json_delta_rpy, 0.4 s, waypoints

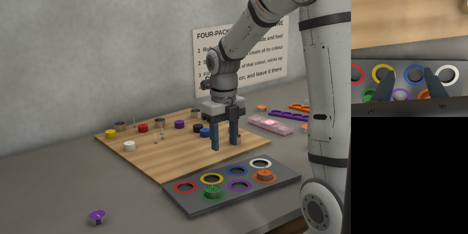R 454 -50 89, 0 1 -100, 0 -100 -1, 51. Base. Camera -315 558 529, 81 -48 -35, -53 -84 -6

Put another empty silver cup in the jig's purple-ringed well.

{"arm": {"position": {"x": 108.6, "y": -129.2, "z": -13.9}, "rotation": {"roll": -0.5, "pitch": -0.3, "yaw": -0.3}}}
